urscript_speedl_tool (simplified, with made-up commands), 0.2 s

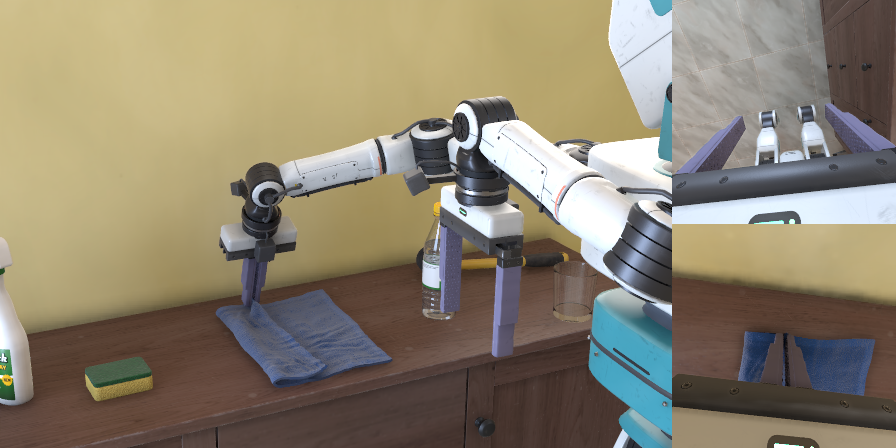R -157 803 1850, -14 94 31, 91 0 42, 5. L 176 578 1250, 0 100 0, -36 0 93, 128. Camera 835, 0 34 94, 100 0 0

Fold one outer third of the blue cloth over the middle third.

right: speedl(in_tool([-0.005, 0.010, 0.007, 0.00, 0.00, 0.00]), a=5)
right: rq_move(247)
left: speedl(in_tool([0.000, 0.000, 0.000, 0.00, 0.00, 0.00]), a=5)
left: rq_move(0)
